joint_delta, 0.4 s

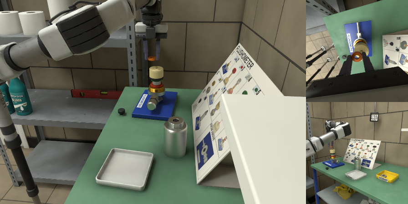R joints 13 110 -83 87 -70 97 -13, 688 300 210, 0 1 -100, 100 0 0, 31. Torso joints 566. Base. Camera 786 -557 477, -10 88 -47, 99 11 -1

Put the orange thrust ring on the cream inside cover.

R503480480495477482483489 B500500500
